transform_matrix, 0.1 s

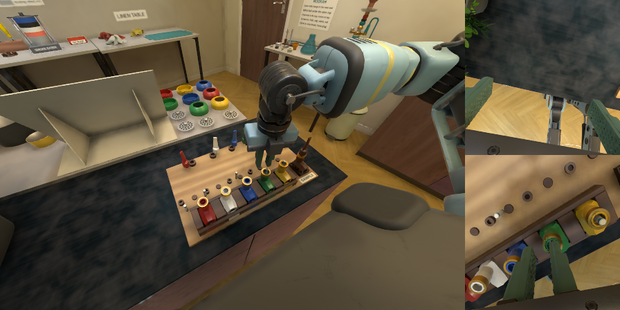R 419 -245 133, 1 0 -100, -34 -94 0, 17. L 437 271 261, 0 0 -100, 0 -100 0, 110. Base. Head -29 48. Camera 221 -39 465, 59 -32 -74, -48 -88 0
right matrix: 0.939 -0.343 0.007 0.419 -0.343 -0.939 -0.001 -0.245 0.007 -0.002 -1.000 0.133; gripper: 0.017
left matrix: 1.000 0.001 0.000 0.437 0.001 -1.000 0.000 0.271 0.000 0.000 -1.000 0.261; gripper: 0.110
base: 0.000 0.000 0.000
head: -0.504 0.837

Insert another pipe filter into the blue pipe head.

right matrix: 0.939 -0.344 0.005 0.447 -0.344 -0.939 -0.001 -0.221 0.005 0.000 -1.000 0.124
left matrix: 1.000 0.001 0.000 0.438 0.001 -1.000 -0.001 0.272 0.000 0.001 -1.000 0.261
